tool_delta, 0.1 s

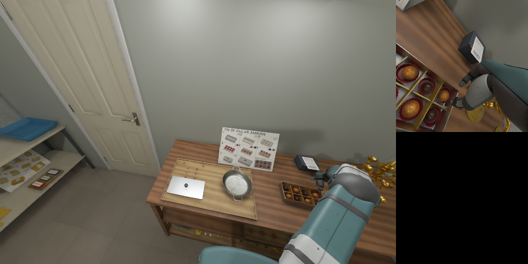R 757 787 430, 16 95 -27, 45 17 88, 18, tips 15 24 125, 15 70 126, 6 43 74. Base. Camera 890, 0 63 78, 100 0 0

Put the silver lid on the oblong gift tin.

R506501493508488472501t500500500i500500500m500500500 B500500500
